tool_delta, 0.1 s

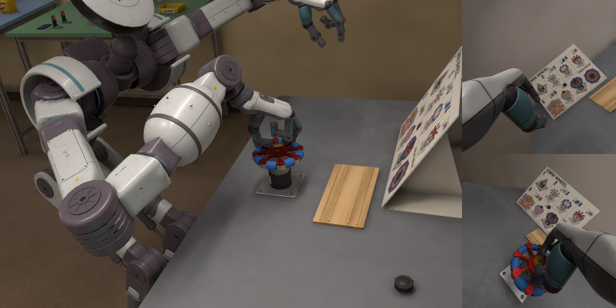R 33 692 1198, 3 100 0, 100 -3 1, 13, tips 24 34 134, 26 79 135, 9 56 78. L 215 513 1457, 31 94 -11, -82 32 48, 22, tips 21 -29 153, 22 -87 155, 9 -55 92. Camera 815, -6 50 86, 99 13 0

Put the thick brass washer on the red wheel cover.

R500500505500500500487t501507497i501492497m500500500 L500500500500500500501t500500500i500501499m500500500
